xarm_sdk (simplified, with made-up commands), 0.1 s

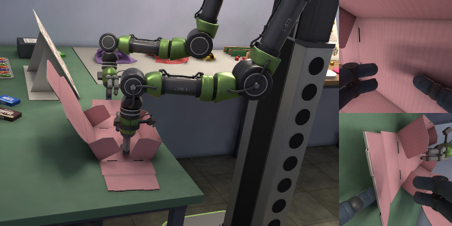R 459 -234 58, 13 86 -49, 7 48 87, 45, tips 0 -32 130, 12 30 130, -12 30 130. L 490 7 23, -8 -60 -79, 12 79 -61, 45, tips 0 31 129, 12 -31 130, -12 -30 131. Base. Camera 897 1184 650, -40 -83 -38, -92 38 13
right.set_servo_cartesian([458.7, -233.6, 58.4, 119.1, 0.0, 171.6])
right.set_gripper_position(303)
right.move_thumb(0.0, -31.7, 129.6)
right.move_index(11.5, 30.2, 130.3)
right.move_middle(-11.5, 30.5, 130.3)
left.set_servo_cartesian([490.1, 7.3, 22.8, -142.6, 0.6, 171.7])
left.set_gripper_position(302)
left.move_thumb(0.0, 31.5, 129.3)
left.move_index(11.5, -30.7, 130.4)
left.move_middle(-11.5, -30.2, 130.6)
base.move(0.0, 0.0, 0.0)

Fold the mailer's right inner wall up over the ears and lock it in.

right.set_servo_cartesian([459.6, -233.7, 57.8, 119.2, -0.1, 171.6])
right.move_thumb(0.0, -31.6, 129.5)
right.move_index(11.5, 30.4, 130.5)
right.move_middle(-11.5, 30.6, 130.3)
left.set_servo_cartesian([486.9, 5.5, 12.6, -141.2, 0.1, 171.5])
left.set_gripper_position(410)
left.move_thumb(0.0, 50.6, 134.3)
left.move_index(11.5, -30.3, 131.3)
left.move_middle(-11.5, -30.9, 130.6)
base.move(0.0, 0.1, 0.0)
